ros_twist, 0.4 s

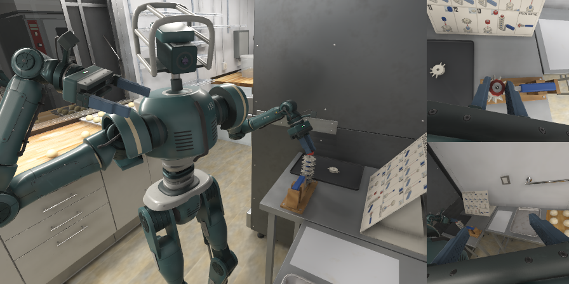R 230 -243 553, 67 64 -37, 67 -74 -8, 110. L 280 487 186, 60 -1 -80, -2 -100 0, 28. Base. Camera 721 -463 677, -68 60 -41, 68 73 -5

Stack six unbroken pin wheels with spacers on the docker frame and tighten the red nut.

right_twist: {linear: {x: 0.000, y: 0.000, z: 0.000}, angular: {x: 0.00, y: 0.00, z: 0.00}}
right_gripper: {position: 0.110}
left_twist: {linear: {x: 0.000, y: 0.000, z: -0.023}, angular: {x: 0.00, y: 0.00, z: 0.00}}
left_gripper: {position: 0.001}
cmd_vel: {linear: {x: 0.000, y: 0.000}, angular: {z: 0.000}}
